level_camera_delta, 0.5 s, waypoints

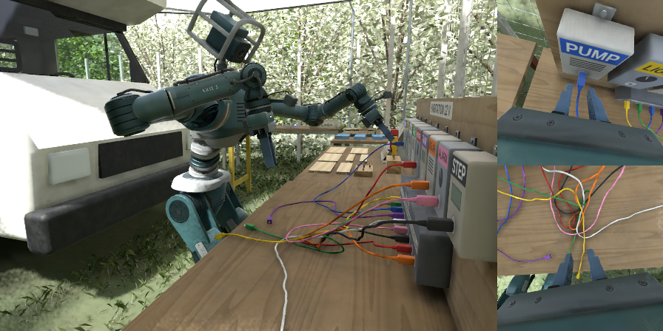R 52 143 831, 21 98 -4, -22 1 -97, 28. L 521 135 1250, 58 79 -22, -35 0 -94, 28. Base. Camera 368, 0 18 98, 100 2 0

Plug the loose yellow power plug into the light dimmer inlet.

R474529520499442499500 L406468557504500511500 B500500500
